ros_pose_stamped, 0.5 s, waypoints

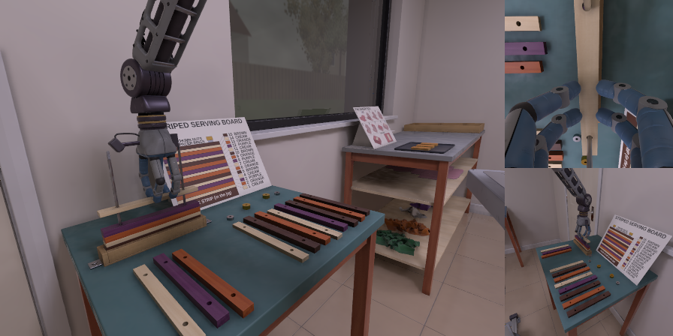R 841 -39 953, -1 1 -100, 96 -29 -1, 16, tips 18 -16 146, 18 16 146, -18 16 146, -18 -16 146. Base. Camera 385 331 1132, 48 -85 -23, -87 -49 -4
pose: {position: {x: 0.8411, y: -0.0388, z: 0.9528}, orientation: {x: -0.803, y: -0.596, z: 0.003, w: 0.005}}
gripper: {position: 0.0160}
thumb: {thumb_x: 0.0184, thumb_y: -0.0159, thumb_z: 0.1458}
index: {index_x: 0.0184, index_y: 0.0161, index_z: 0.1456}
middle: {middle_x: -0.0184, middle_y: 0.0158, middle_z: 0.1457}
ring: {ring_x: -0.0184, ring_y: -0.0162, ring_z: 0.1456}
base: {forward: 0.0000, left: 0.0000, turn_left: 0.000}

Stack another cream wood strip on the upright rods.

pose: {position: {x: 0.8408, y: -0.0389, z: 0.9207}, orientation: {x: -0.803, y: -0.596, z: 0.002, w: 0.005}}
gripper: {position: 0.0011}
thumb: {thumb_x: 0.0184, thumb_y: 0.0015, thumb_z: 0.1381}
index: {index_x: 0.0184, index_y: -0.0090, index_z: 0.1341}
middle: {middle_x: -0.0184, middle_y: -0.0092, middle_z: 0.1342}
ring: {ring_x: -0.0184, ring_y: 0.0083, ring_z: 0.1341}
base: {forward: 0.0000, left: 0.0001, turn_left: 0.000}
